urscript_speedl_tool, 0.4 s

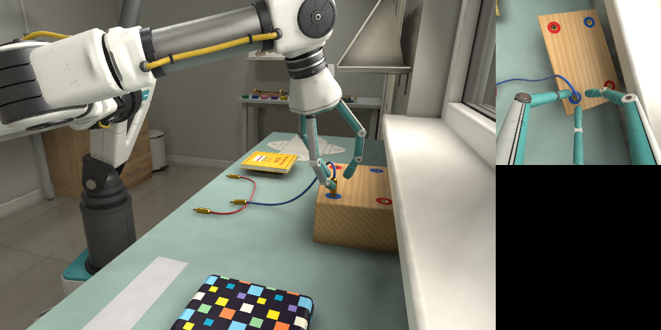R 159 215 569, 33 93 19, 49 1 -87, 29, tips 0 -21 199, 18 10 199, -18 10 199. Base. Camera 340, 0 32 95, 100 0 0

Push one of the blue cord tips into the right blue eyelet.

speedl(in_tool([0.009, -0.006, -0.019, -0.01, -0.64, -0.01]), a=5)
rq_move(213)
set_thumb([0.000, 0.000, 0.000])
set_index([0.000, 0.000, 0.000])
set_middle([0.000, 0.000, 0.000])
set_base([0.000, 0.000, 0.000])
